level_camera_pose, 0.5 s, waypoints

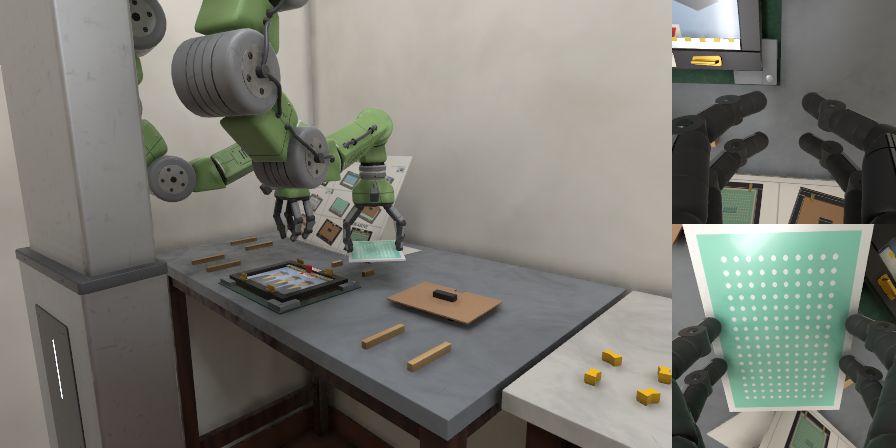R 80 237 959, 1 100 0, -100 1 2, 94, tips 18 -55 147, 18 54 147, -18 54 147, -18 -57 146. L -113 237 1089, 0 100 -1, -66 0 75, 26, tips 18 21 147, 18 -21 147, -18 -20 146, -18 21 146. Base. Camera 1167, 0 19 98, 100 2 0
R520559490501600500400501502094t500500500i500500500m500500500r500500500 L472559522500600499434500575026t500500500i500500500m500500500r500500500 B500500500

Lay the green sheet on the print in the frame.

R478560480500600500417500444079t500533497i500450491m500450491r500552492 L472559522500600500434500575026
